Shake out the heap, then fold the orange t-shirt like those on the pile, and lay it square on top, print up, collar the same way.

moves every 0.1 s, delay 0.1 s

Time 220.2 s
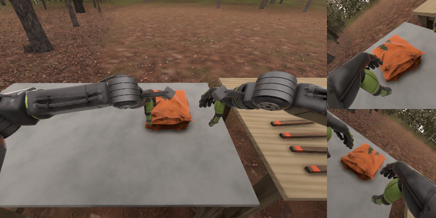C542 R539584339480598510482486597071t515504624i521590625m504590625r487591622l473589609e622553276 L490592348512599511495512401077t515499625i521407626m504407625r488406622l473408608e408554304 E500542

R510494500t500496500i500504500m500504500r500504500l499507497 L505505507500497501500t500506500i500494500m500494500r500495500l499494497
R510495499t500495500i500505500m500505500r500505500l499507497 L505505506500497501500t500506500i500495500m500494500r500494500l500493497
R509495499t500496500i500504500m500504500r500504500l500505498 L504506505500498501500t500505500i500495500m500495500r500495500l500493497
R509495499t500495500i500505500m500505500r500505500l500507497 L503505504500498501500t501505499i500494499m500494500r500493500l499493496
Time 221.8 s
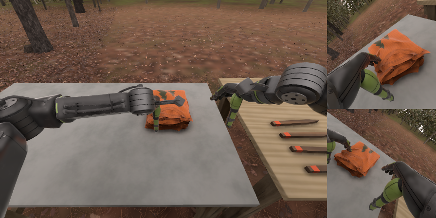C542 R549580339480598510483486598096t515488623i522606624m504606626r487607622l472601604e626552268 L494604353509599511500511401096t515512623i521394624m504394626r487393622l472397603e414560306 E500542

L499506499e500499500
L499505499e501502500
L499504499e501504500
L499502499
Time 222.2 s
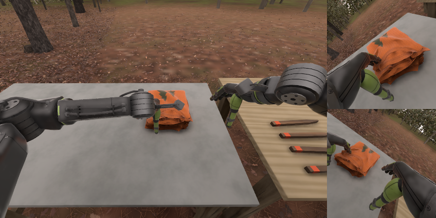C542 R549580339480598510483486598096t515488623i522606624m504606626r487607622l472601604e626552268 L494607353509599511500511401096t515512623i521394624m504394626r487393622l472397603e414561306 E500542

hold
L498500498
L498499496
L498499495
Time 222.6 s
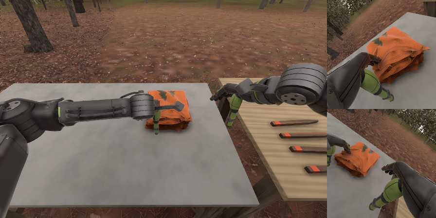C542 R549580339480598510483486598096t515488623i522606624m504606626r487607622l472601604e626552268 L494608352509599511500511401096t515512623i521394624m504394626r487393622l472397603e413561306 E500542

L497499494
L497499493
L497499493
L496499493
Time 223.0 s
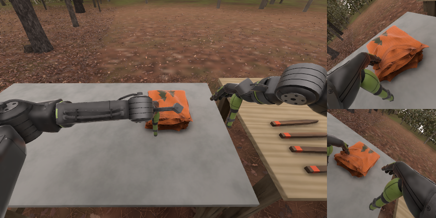C542 R549580339480598510483486597096t515488623i522606624m504606626r487607622l472601604e626552268 L493608350509599511500511401096t515512623i521394624m504394626r487393622l472397603e412561306 E500542

L496499493
L497499493
L497499494
L497499494
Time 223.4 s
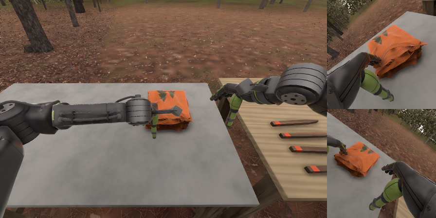C542 R549580339480598510483486597096t515488623i522606624m504606626r487607622l472601604e626552268 L492608347509599511500511401096t515512623i521394624m504394626r487393622l472397603e411561305 E500542

hold
L499499497
L499499498
hold
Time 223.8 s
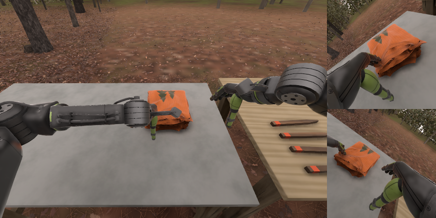C542 R549580339480598510483486598096t515488623i522606624m504606626r487607622l472601604e626552268 L491608346509599511500511401096t515512623i521394624m504394626r487393622l472397603e410562305 E500542

hold
hold
hold
R499499500 L498499500
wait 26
L499497499
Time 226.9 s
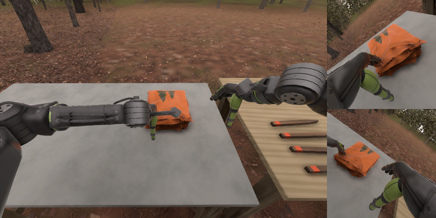C542 R549580340480598510483486598096t515488623i522606624m504606626r487607622l472601604e626552269 L491608346509599511500511401096t515512623i521394624m504394626r487393622l472397603e410562304 E500542

L499495499
L499492498
L499490498
L499487498
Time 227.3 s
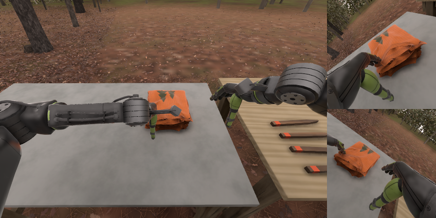C542 R549580340480598510483486598096t515488623i522606624m504606626r487607622l472601604e626552269 L491605346509599511500511401096t515512623i521394624m504394626r487393622l472397603e410560305 E500542

L498486498
L498486498
L498486498e499491500
L495486497e495491498
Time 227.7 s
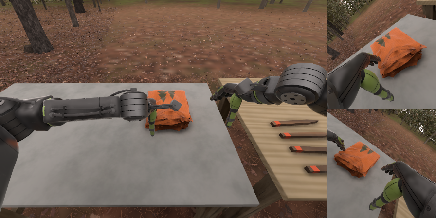C542 R549580340480598510483486597096t515488623i522606624m504606626r487607622l472601604e626552269 L490600345509599511500511401096t515512623i521394624m504394626r487393622l472397603e409557304 E500542

L491486497500501500500e491491496
L485485496500502499500
L479485494500503498500
R498497499 L475482494501504497500
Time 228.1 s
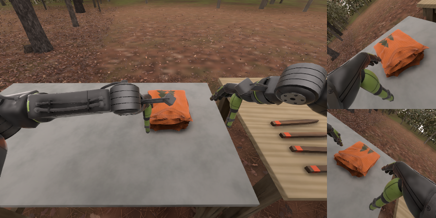C542 R549580340480598510483486597096t515488623i522606624m504606626r487607622l472601604e626552269 L484593344510599511498511401096t515512623i521394624m504394626r487393622l472397603e402554301 E500542

L471483494501505497500
L469483493500505498500
L468483493500505498500
L470484494501505497500
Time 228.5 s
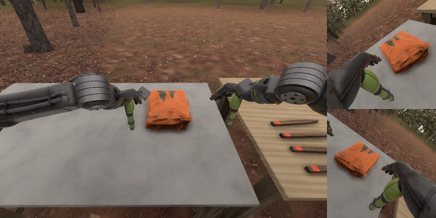C542 R549580340480598510482486597096t515488623i522606624m504606626r487607622l472601604e626552269 L472586342514598511491512401096t515512623i521394624m504394626r488393622l472397603e389552290 E500542

L471485494501505497500e473495469
Re500495499 L474487494500504498500
L478490495500504498500
L484492497
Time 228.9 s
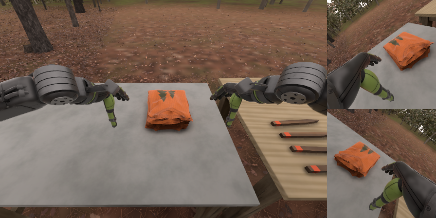C542 R549580340481598510482486597096t515488623i522606624m504606626r487607622l472601604e626551269 L461581340519598511485514402096t515512623i521394624m504394626r488393622l472397603e379551278 E500542

L490495498500501499500
L495497499
hold
L500499499
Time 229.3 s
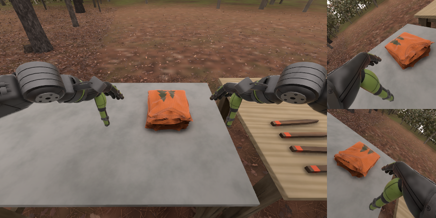C542 R549580340481598510482486598096t515488623i522606624m504606626r487607622l472601604e626551269 L458580339519598510484514402096t515512623i521394624m504394626r488393622l472397603e377551275 E500542

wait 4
L501499499
hold
hold
hold
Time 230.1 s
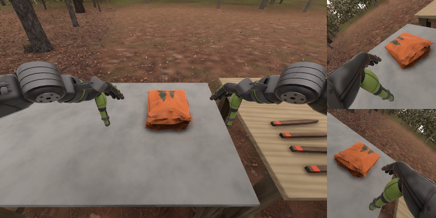C542 R549580340481598510482486597096t515488623i522606624m504606626r487607622l472601604e626551269 L459580339519598510484514402096t515512623i521394624m504394626r488393622l472397603e378551275 E500542

hold
hold
hold
hold
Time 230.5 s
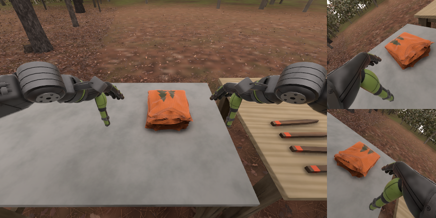C542 R549580340481598510482486597096t515488623i522606624m504606626r487607622l472601604e626551269 L459580339519598510484514402096t515512623i521394624m504394626r488393622l472397603e378551275 E500542

hold
hold
hold
hold
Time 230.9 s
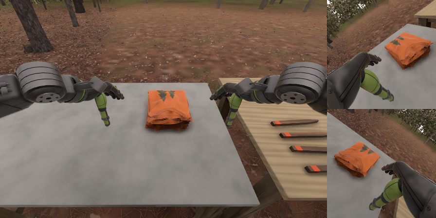C542 R549580340481598510482486597096t515488623i522606624m504606626r487607622l472601604e626551269 L459580339519598510484514402096t515512623i521394624m504394626r488393622l472397603e378551275 E500542

done
